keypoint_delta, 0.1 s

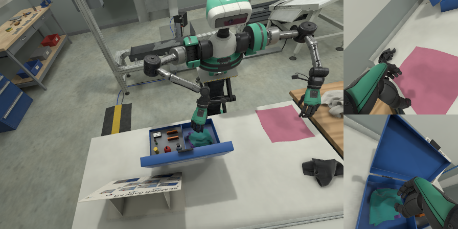R 63 792 500, -1 100 -1, -38 -1 -93, 20, tips 15 29 124, 21 64 125, 4 64 125, -13 65 122, -28 67 109. L 656 828 597, 0 100 -1, 29 1 96, 72, tips 15 -3 125, 21 -90 126, 4 -90 125, -12 -91 122, -27 -89 109. Base. Camera 1781, -11 78 61, 99 14 0

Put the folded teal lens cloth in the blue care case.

R494499501495501507505501494t500500500i500500500m500500501r500500500l500500500 L500500500501500504499500495t500500500i500500500m500500500r500500500l499496499 B500500500
